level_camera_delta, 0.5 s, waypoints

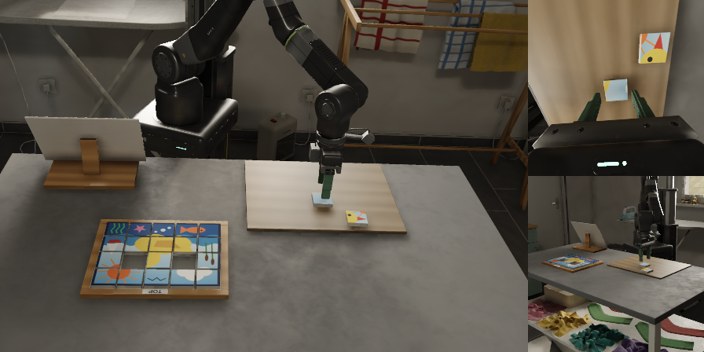R 200 807 1196, 0 100 0, 4 0 -100, 55. Base. Camera 862, 4 55 84, 100 -6 0

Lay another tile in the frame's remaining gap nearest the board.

R500523499 B500500500
